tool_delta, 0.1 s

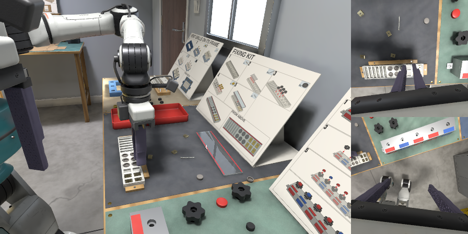R -198 199 189, 0 100 0, -16 0 -99, 128. L -84 363 494, 0 100 0, 38 0 -93, 19. Base. Camera 412, 1 44 90, 100 -3 0

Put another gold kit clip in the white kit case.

R500500499 L552476501500500481500 B500500500
